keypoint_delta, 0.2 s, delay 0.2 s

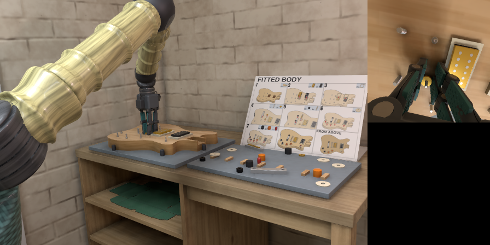R -157 301 1407, 0 100 0, 69 0 -72, 19. Camera 1257, -1 20 98, 100 6 0

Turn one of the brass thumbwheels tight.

R499499500490500510511501489
